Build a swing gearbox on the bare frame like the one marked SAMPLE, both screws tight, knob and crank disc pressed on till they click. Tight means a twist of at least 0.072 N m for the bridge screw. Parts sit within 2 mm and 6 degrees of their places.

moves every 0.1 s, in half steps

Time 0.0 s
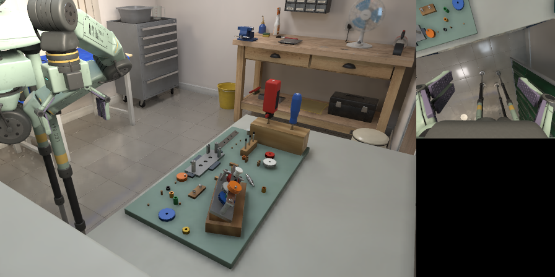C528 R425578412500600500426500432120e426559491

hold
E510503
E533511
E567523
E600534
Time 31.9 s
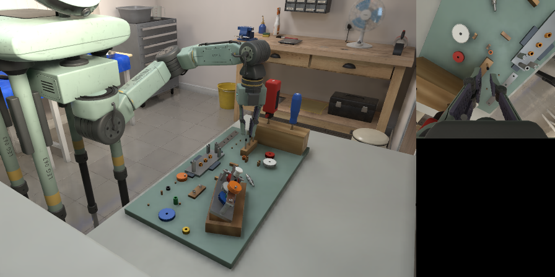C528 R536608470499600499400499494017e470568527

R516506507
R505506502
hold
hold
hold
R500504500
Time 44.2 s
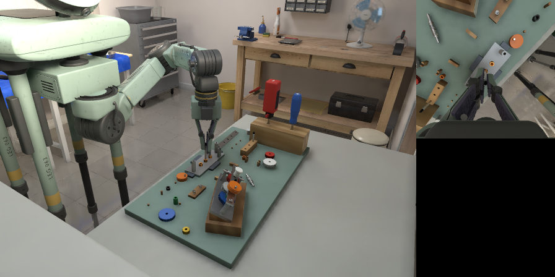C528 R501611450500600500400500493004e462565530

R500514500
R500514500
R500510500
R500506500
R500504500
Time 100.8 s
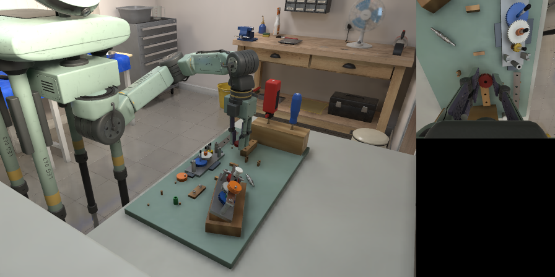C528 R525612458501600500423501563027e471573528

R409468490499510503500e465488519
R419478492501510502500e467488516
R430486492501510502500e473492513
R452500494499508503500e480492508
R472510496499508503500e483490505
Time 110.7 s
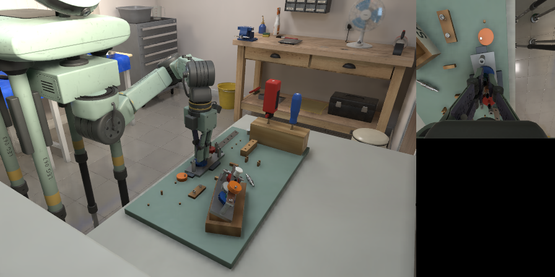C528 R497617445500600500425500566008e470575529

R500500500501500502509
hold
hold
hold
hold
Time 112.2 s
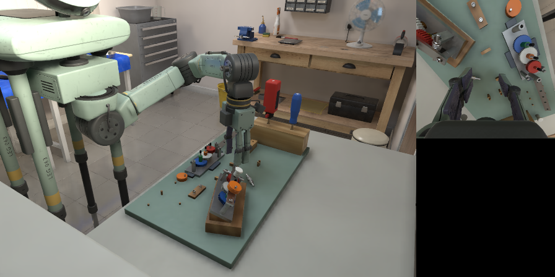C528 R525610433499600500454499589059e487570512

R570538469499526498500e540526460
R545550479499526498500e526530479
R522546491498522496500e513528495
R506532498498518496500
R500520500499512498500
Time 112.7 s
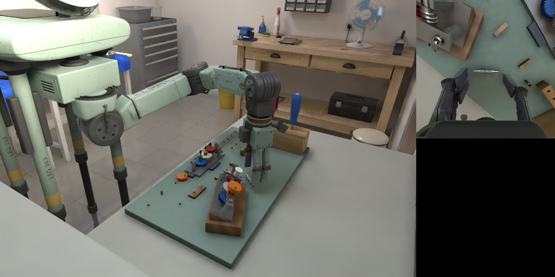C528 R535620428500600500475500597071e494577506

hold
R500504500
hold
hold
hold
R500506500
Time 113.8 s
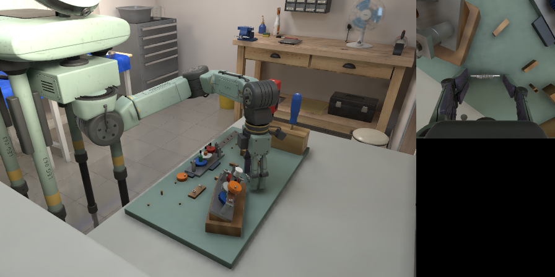C528 R535625428500600500476500597071e494580507

hold
hold
R500500500500500500477
hold
hold
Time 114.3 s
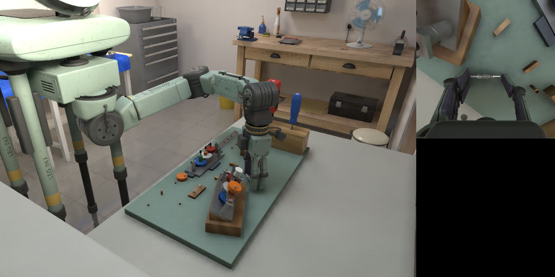C528 R535625428500600500476500597063e494580507

hold
hold
hold
hold
hold
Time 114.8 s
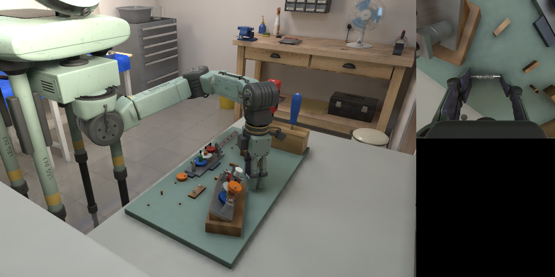C528 R535625428500600500476500597059e494580507

hold
hold
R497482503500492500500
R490462513500482500500
R475452534500470500500e470468527
R456454557500464500500e451466548
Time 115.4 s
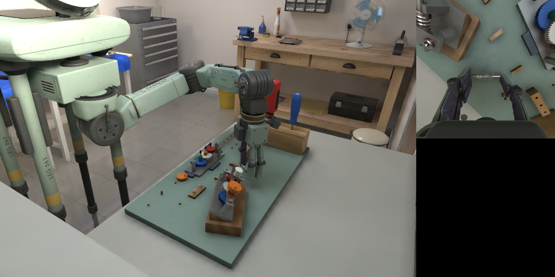C528 R531618433500600500460501592059e491576510

R444466575500462500500e436478565
R437476584501462502500e427488571
R436484587501462502500e420492569
R437488584501462502500e414494565
R441494578501460502500e417496556
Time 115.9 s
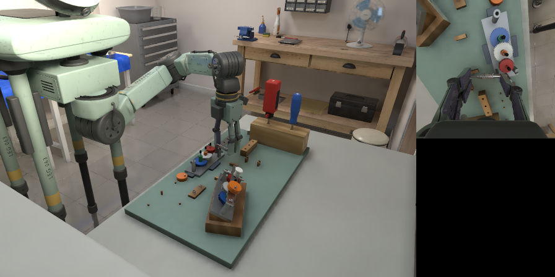C528 R515612455501600500431501572059e470573528

R451502565501460502500e427498543
R466510544502466504500e448500530
R480516525501474502500e468502517
R493514509501484502500e486500508
R499508503
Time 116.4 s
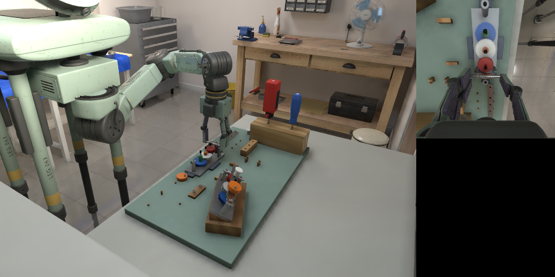C528 R509615463500600500416500554059e458573535

R500502500500498500500
hold
R500500500
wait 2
R500502500
R500504500
R500504500
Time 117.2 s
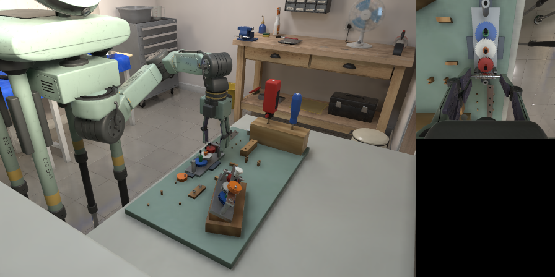C528 R509616463500600500415500553059e458573535

R500506500
R500508500
R500508500
R500506500
R500506500
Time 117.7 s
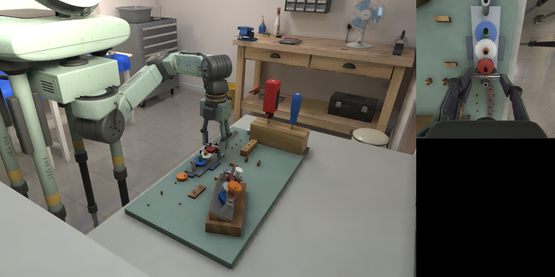C528 R509617463500600500415500553059e458574536

hold
hold
R500500500500500500510
R500500500500500500509
hold
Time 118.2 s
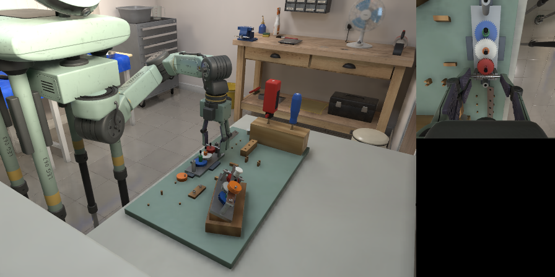C528 R509618463500600500415500553063e458574536

hold
hold
hold
R500480500
R503462507500500500460
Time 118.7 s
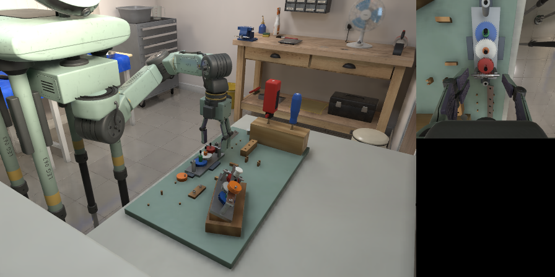C528 R509615463500600500415500553068e458574536

R516468534500498500460e484492504
R530492563500498500460e473504513
R539514584500498500464e459494515
R542528591e459496515
R539530585e471512514
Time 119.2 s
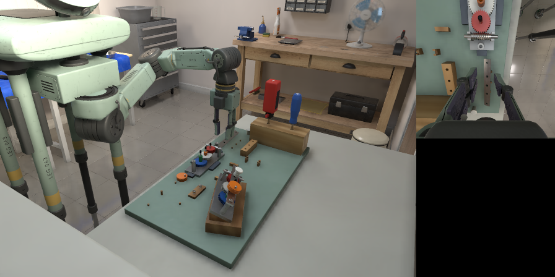C528 R517616482500600500415500552031e450572538

R533528571500500500500e484524513
R524524548
R514518529502498499500
R505512513
R502506504
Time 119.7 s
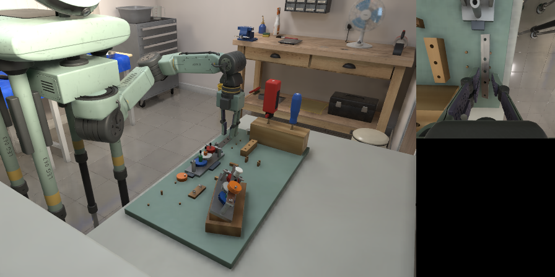C528 R522621491500600500414500551025e448577541

hold
hold
R502508499
R502514499
R499518498
R499516498
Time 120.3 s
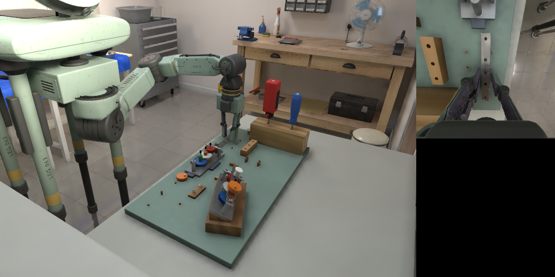C528 R522623491500600500414500551025e448579541

R500512500
hold
R504502498
R507500495
R508500494
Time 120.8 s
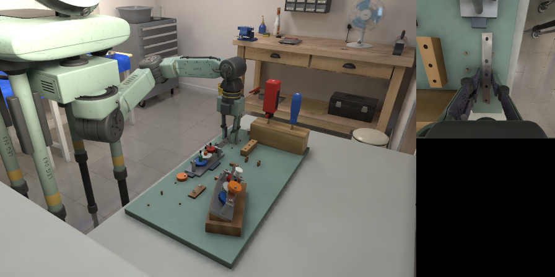C528 R523625490500600500414500551025e449580541

R508500494
hold
R502500499
R497500503e492494501
R493500505
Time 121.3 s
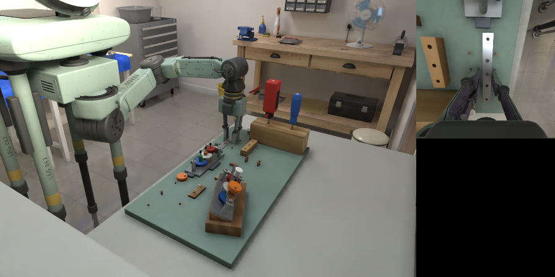C528 R524625490500600500414500551025e450579540

R493500503
hold
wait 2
R502502499
R502502499500500500483
R502502499
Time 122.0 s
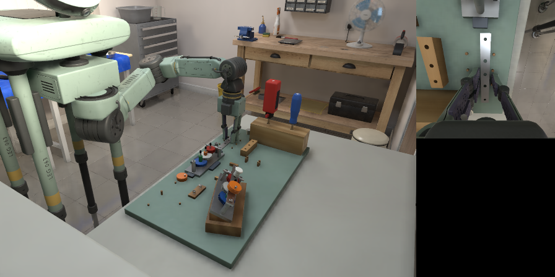C528 R523625490500600500414500551024e449579541

hold
hold
hold
hold
hold
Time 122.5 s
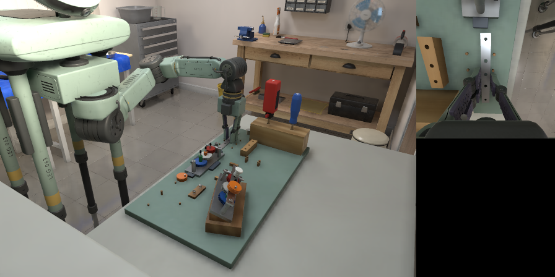C528 R523625490500600500414500551018e449579541

hold
R500484500
R498462496500502500500
R495442487e504466490
R488430475e504458488
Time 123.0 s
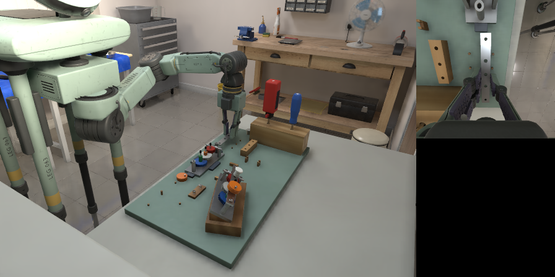C528 R523618489500600500415500552018e450576540

R475436454e505462487
R463456435e507468486
R458474424e511472485
R455488417e515476485
R455498417e519478483
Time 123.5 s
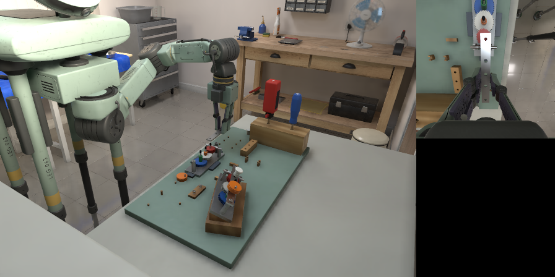C528 R513608472501600501415500552018e452567536

R455500417498502501500e521478483
R460500428e521482483
R466502438e521484483
R475504456e516488487
R485506474e510494492
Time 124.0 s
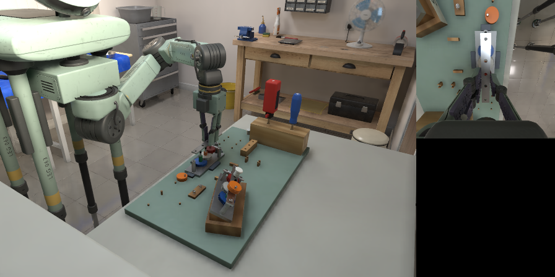C528 R503608455500600500415500553018e457561531

R492504486
R498504494
hold
hold
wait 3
R500500500
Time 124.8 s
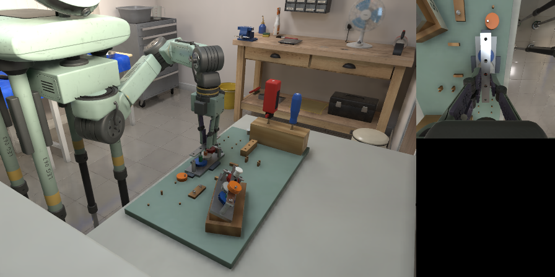C528 R502609453500600500415500553018e458561531

R500504500501502502500
R500506500
R500508500
R500512500
R500516500
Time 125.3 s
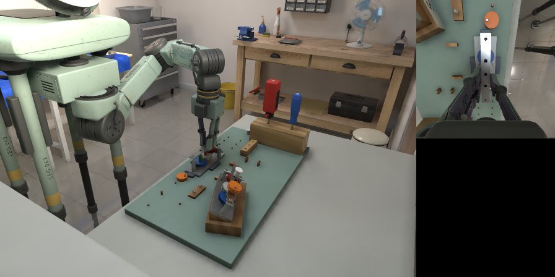C528 R502611453499600500416499554018e459562531

R500516500
R500512500
R498508501
R500506500
hold
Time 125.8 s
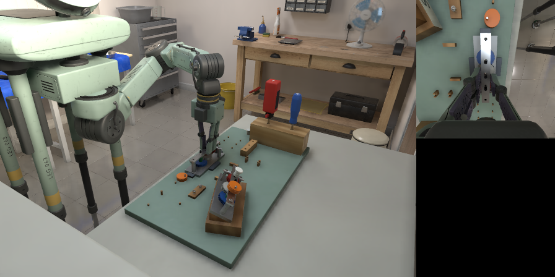C528 R502614453499600500416499554018e459564531

hold
hold
R500502500500500500510
R500502500500500500507
hold
hold
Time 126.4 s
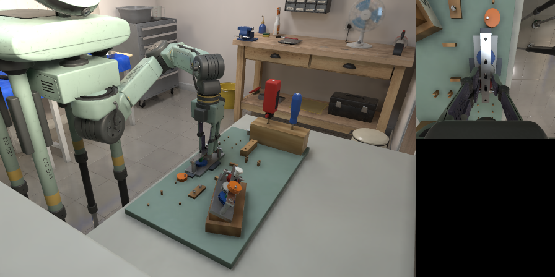C528 R502614453499600500416499554025e459564531

hold
hold
R500480500500498500500
R498462494500496500495
R495464467499494498500e527492480
R492482438499492498500e560506467
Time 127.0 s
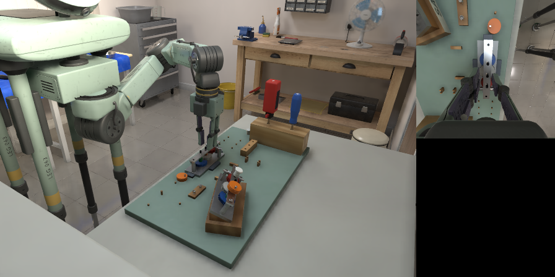C528 R502608448500600500414500551025e461562529

R489504416500492500500
R487520406500492500500e580502441
R488526401500492500500e583508433
R488526401498492501500e573502431
R489528416498492501500e567514436
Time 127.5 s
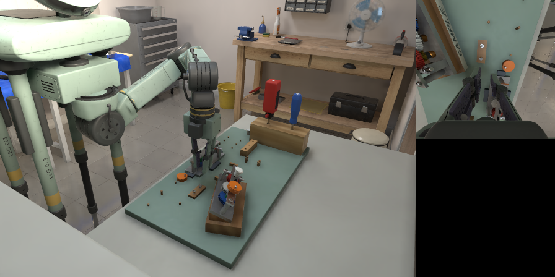C528 R499613424500600501410499544020e482562513

R490530433497492499500e556524447
R494530459497492499500
R497526482
R498516494498496501500
R500508500
